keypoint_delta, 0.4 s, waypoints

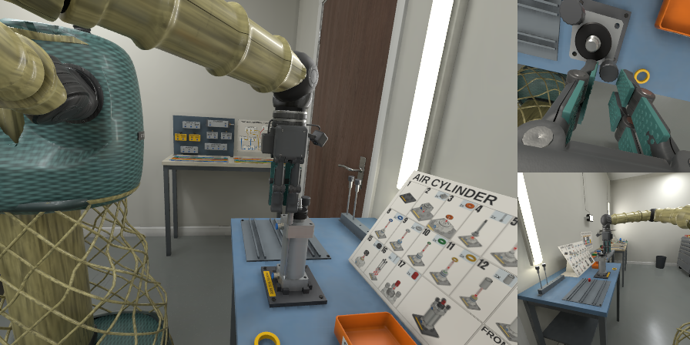R 57 157 450, 0 100 0, 9 0 -100, 26. Base. Camera 376, 1 22 97, 100 -6 0

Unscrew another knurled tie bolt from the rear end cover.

R505500513533501489466501510 B500500500
